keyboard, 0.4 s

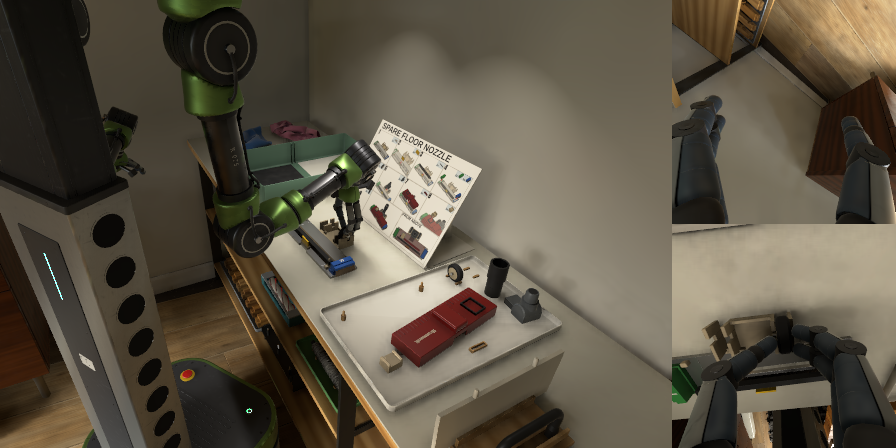R 45 686 1076, 3 100 -5, 51 -6 -86, 16, tips 0 -16 144, 12 17 147, -12 17 146. L -667 677 1287, -13 88 46, -53 33 -78, 126, tips 0 75 145, 12 -74 147, -12 -74 147. Base. Camera 1529, 1 53 85, 100 -2 0

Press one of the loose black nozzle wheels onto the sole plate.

R> a10 f2 w15 z6 thumb 0 -3 1 index 0 1 0
